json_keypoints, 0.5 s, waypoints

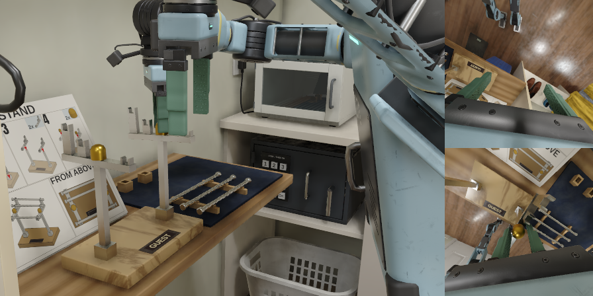R 466 -140 233, -3 2 -100, 45 -89 -3, 33. L 322 205 334, 0 0 -100, 0 100 0, 110. Base. Camera 181 787 462, 16 -95 -28, -98 -17 2
{"right": {"points": [469.4, -142.3, 352.6, 454.5, -116.4, 233.4, 477.9, -163.4, 231.9]}, "left": {"points": [321.8, 205.5, 454.1, 321.7, 270.5, 334.1, 321.9, 140.5, 334.1]}, "base": [0.0, 0.0, 0.000]}

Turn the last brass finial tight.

{"right": {"points": [468.8, -141.2, 352.7, 460.9, -130.4, 233.0, 469.8, -148.3, 232.5]}, "left": {"points": [321.5, 205.9, 453.9, 321.4, 270.9, 333.9, 321.6, 140.9, 333.9]}}
